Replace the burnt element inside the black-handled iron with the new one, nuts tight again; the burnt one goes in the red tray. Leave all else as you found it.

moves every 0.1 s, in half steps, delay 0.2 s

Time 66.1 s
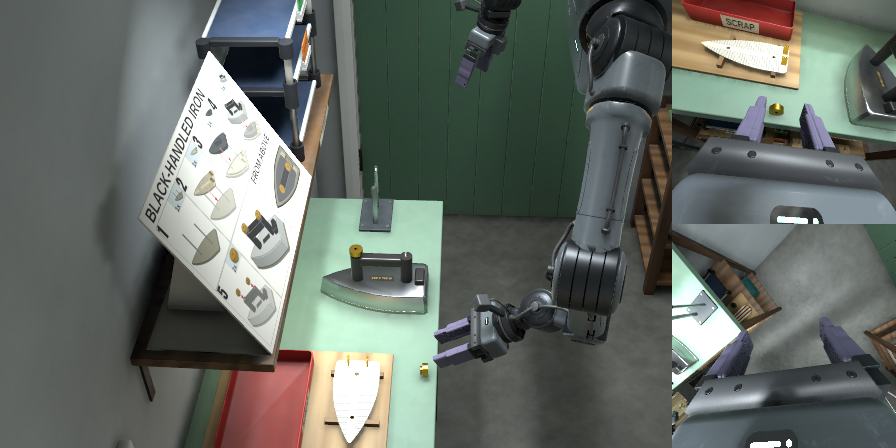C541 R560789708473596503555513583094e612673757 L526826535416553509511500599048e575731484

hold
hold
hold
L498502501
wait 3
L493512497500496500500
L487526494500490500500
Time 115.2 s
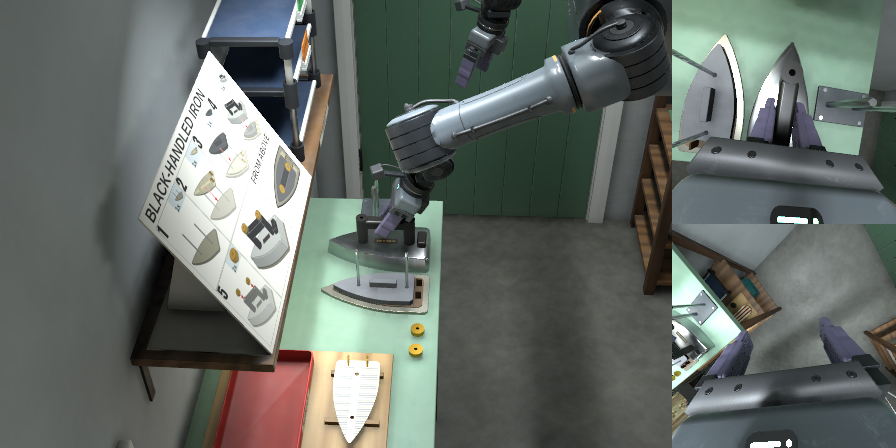C541 R560789708473596503555513583094e612673757 L504823618450587506512500599027e520718553

hold
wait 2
L500484500
L501466502501500497485
L503448501499500487500
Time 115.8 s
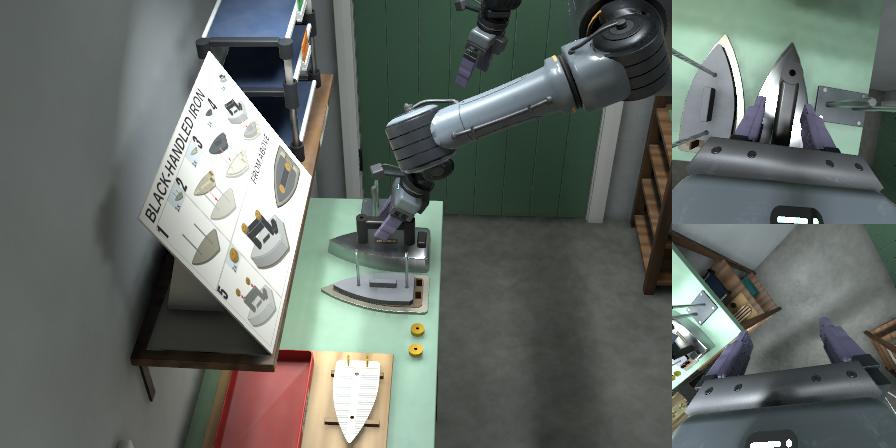C541 R560789708473596503555513583094e612673757 L504823618450587506512500599050e520717553

L503436493496500474500
L501442471495500463500e485454465
L499456446494500457500
L491478418495500458500
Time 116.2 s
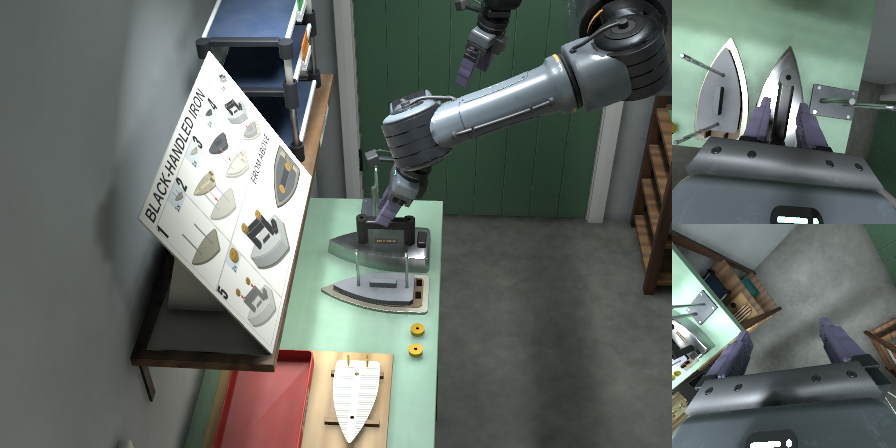C541 R560789708473596503555513583094e612673757 L504812618459591505512500599035e518713549

L486496400497500466500
L486504403497500473500
L489504419498500478500
L491502444498500485500
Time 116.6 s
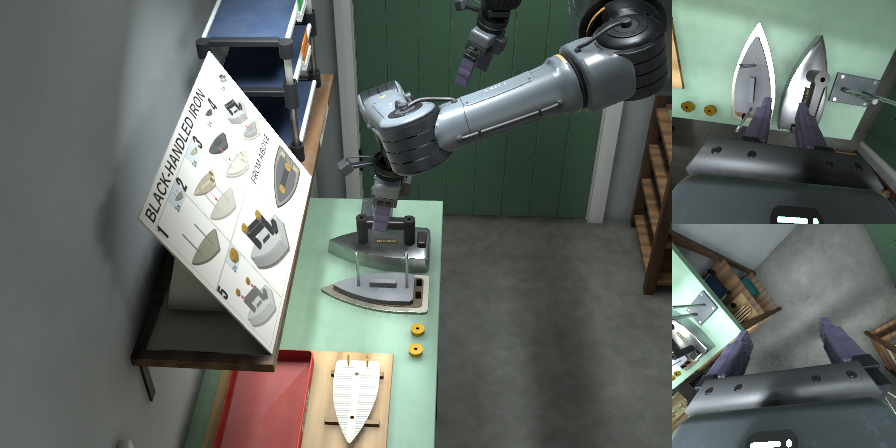C541 R560789708473596503555513583094e612673757 L503807601487599502512500599035e517705534

L494502464499500491500
L498502485500500496500
hold
hold
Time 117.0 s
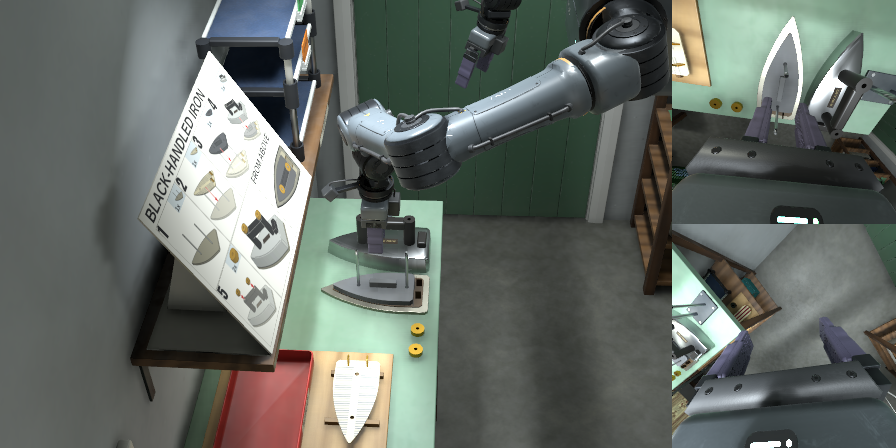C541 R560789708473596503555513583094e612673757 L501807588499600501512499599035e519703525

hold
hold
L500518500
L500540500
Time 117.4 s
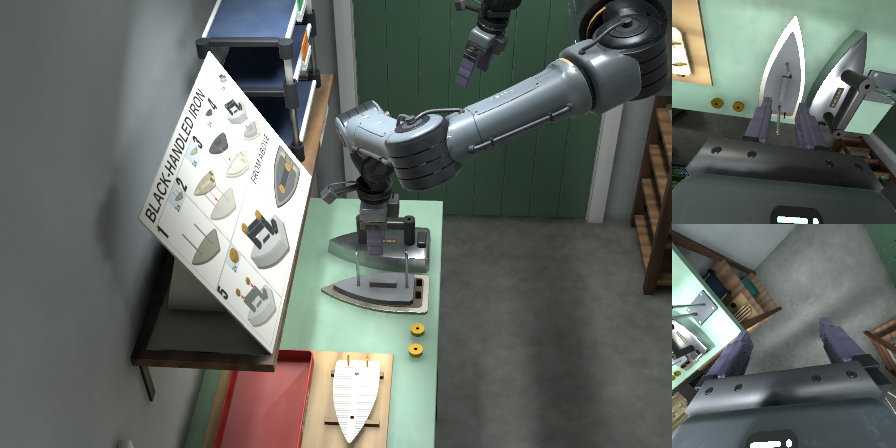C541 R560789708473596503555513583094e612673757 L501807588500600501512499599035e519703525

L501568502
L500588500
L502590499
L502578499498502501500
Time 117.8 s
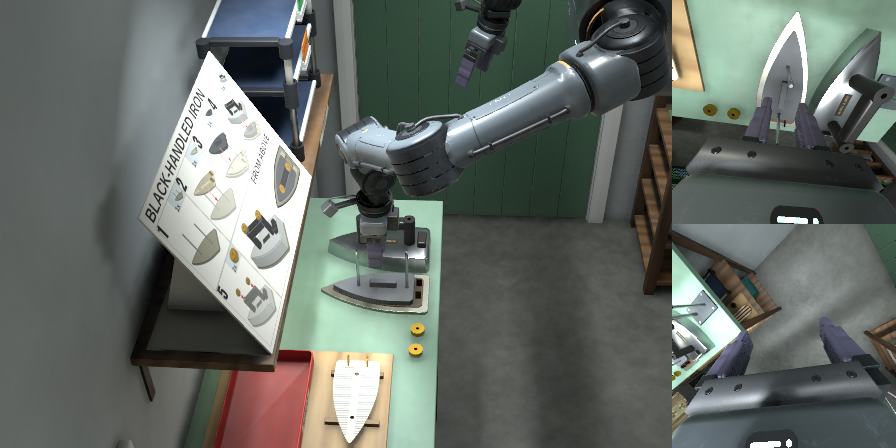C541 R560789708473596503555513583094e612673757 L500819588500600500512500599035e520708528

L500554500e504524526
L500534500500500500500
L497514499
L500504500
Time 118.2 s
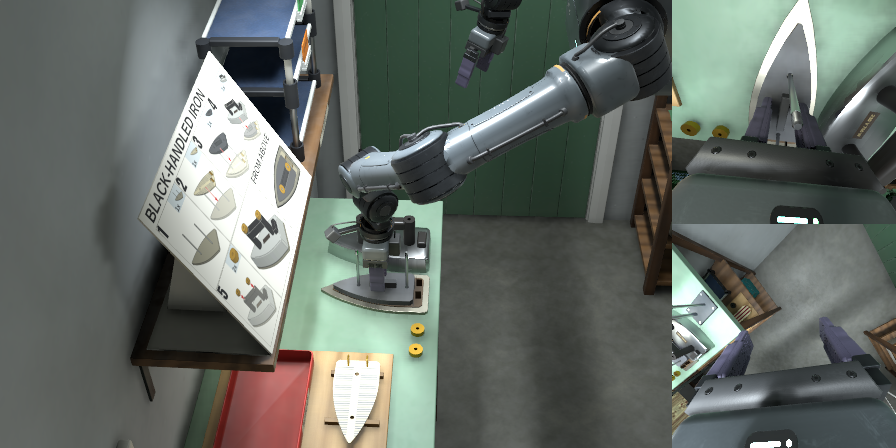C541 R560789708473596503555513583094e612673757 L501833588500600500513500599035e522717534

hold
L500500500500500500465
L500500500
hold
hold
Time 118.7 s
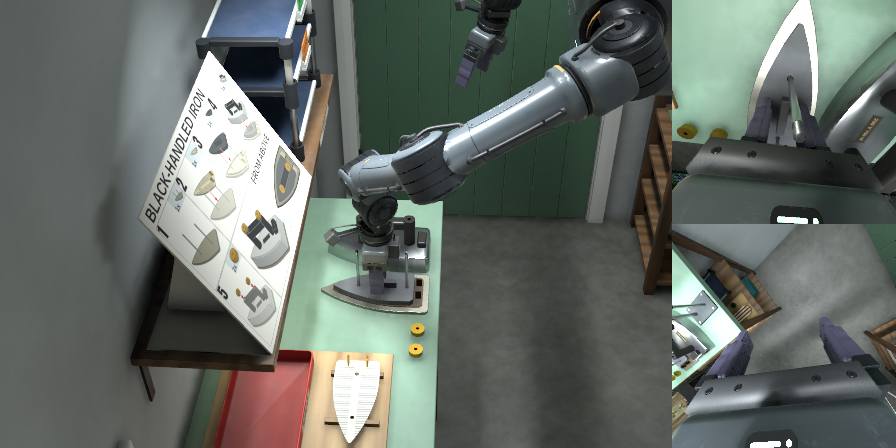C541 R560789708473596503555513583094e612673757 L501835588500600500513500599035e522718535

hold
hold
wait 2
L500488500
L500472500
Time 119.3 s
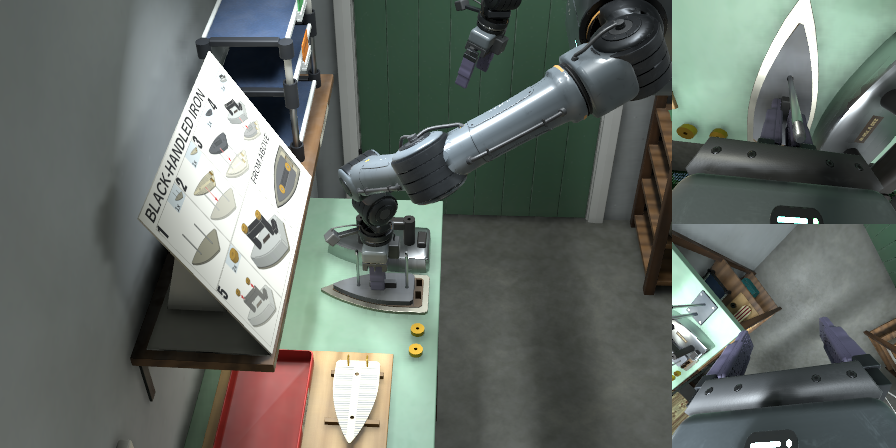C541 R560789708473596503555513583094e612673757 L501835588500600500512500599012e522718535

L497448502
L497432499
L497412499
L498404501
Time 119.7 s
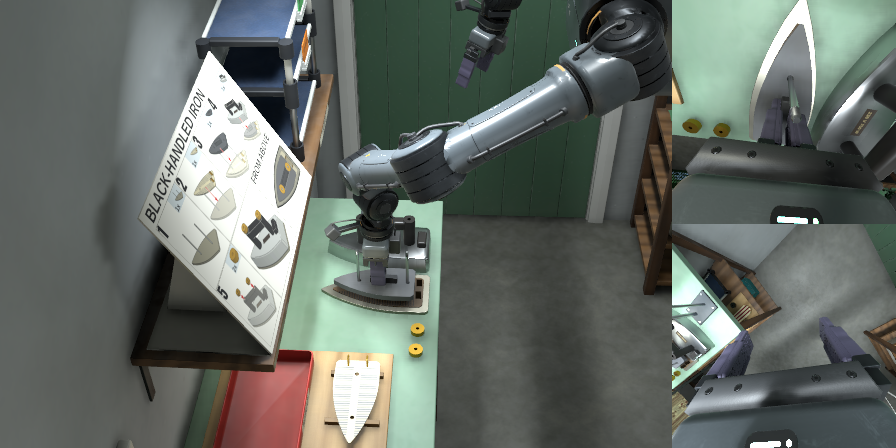C541 R560789708473596503555513583094e612673757 L501830588500600500513500599012e521715533

L496412500
L497426499
L500446500
L498466501
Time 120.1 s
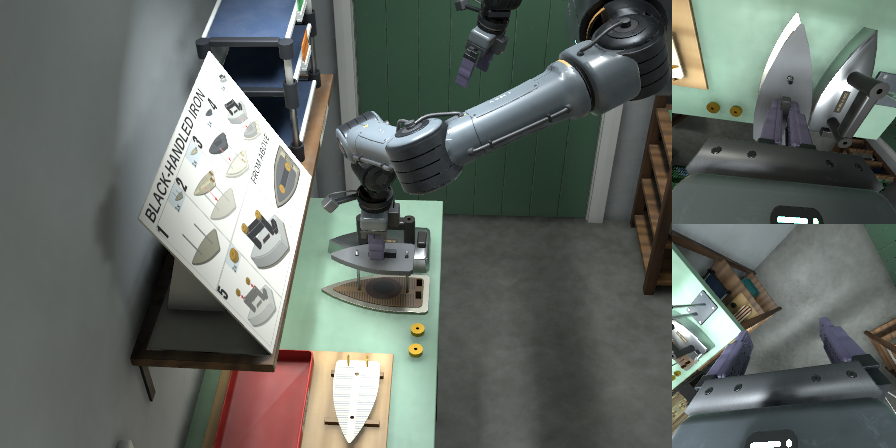C541 R560789708473596503555513583094e612673757 L501811588500600500513500599012e519706527

L498484501
L500492500
hold
hold
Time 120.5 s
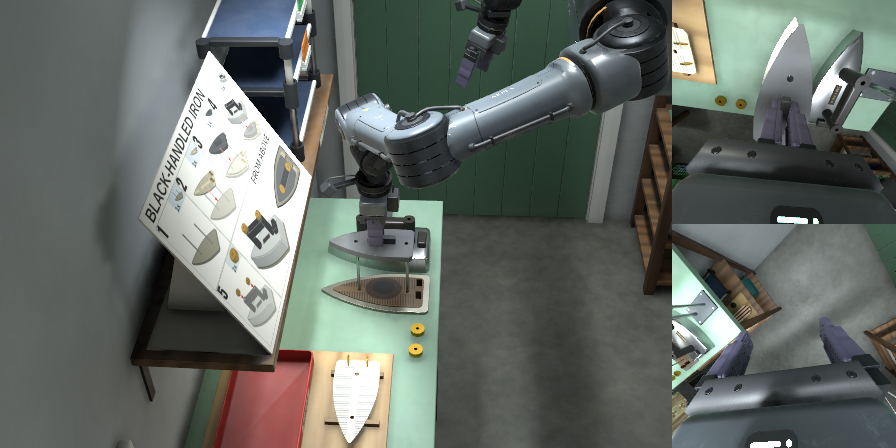C541 R560789708473596503555513583094e612673757 L501804588500600500513500599012e519702525

hold
hold
L493494485
L489494467e505490478
L482494442e510484460
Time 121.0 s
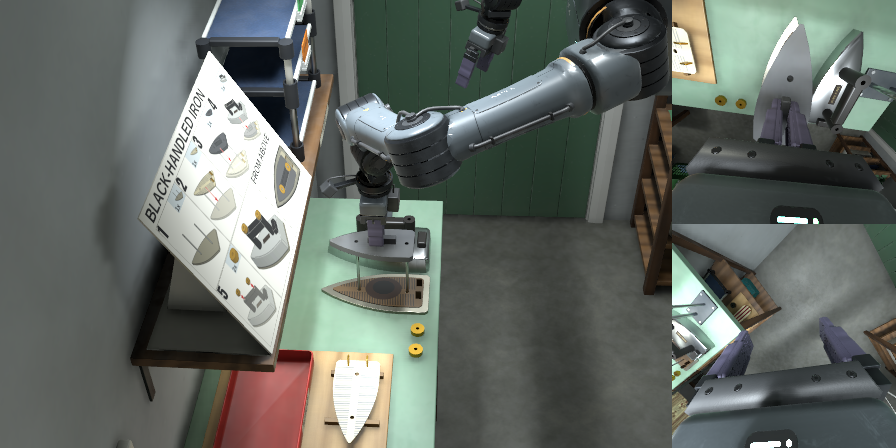C541 R560789708473596503555513583094e612673757 L501804588500600500513500599012e519702525

L478496424e517486449
L474504415e522492446
L474516415e522496453
L482544434e516512473
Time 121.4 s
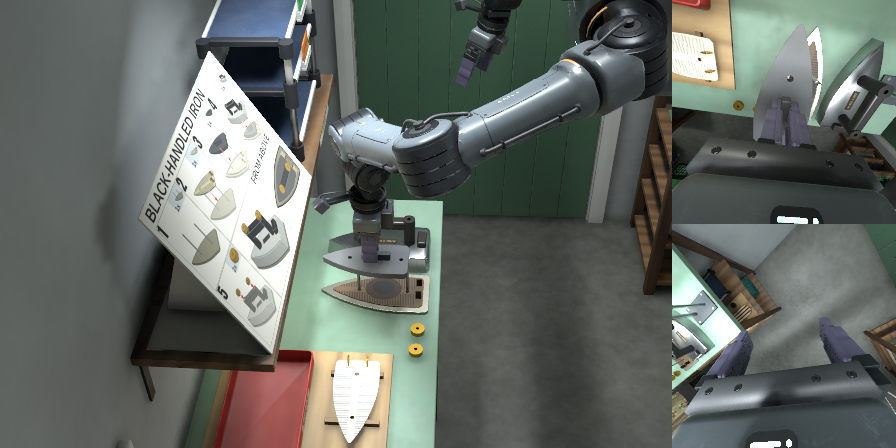C541 R560789708473596503555513583094e612673757 L497804574500600500513500599012e522700517

L487568456e510532496
L495584482e503544517
L500588496e501548528
L498578501e500546531
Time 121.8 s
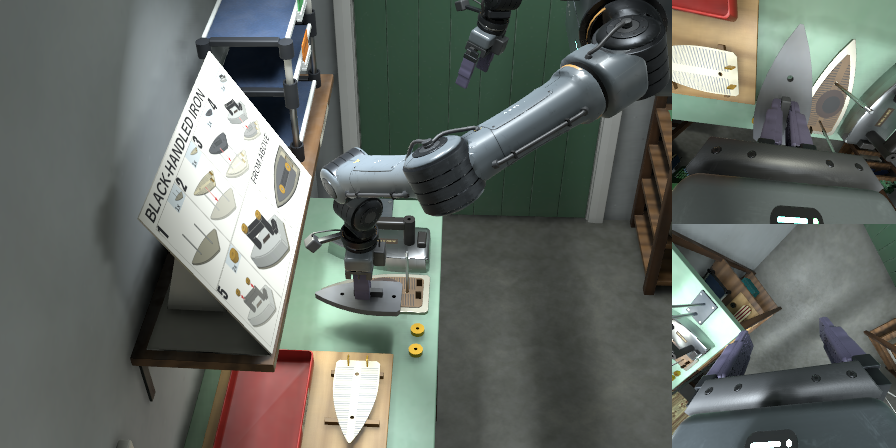C541 R560789708473596503555513583094e612673757 L493817561500600500513500599012e525703510

L498562501e499538529
L498542501e499526522
L498524501e501516513
L500512500e502510506
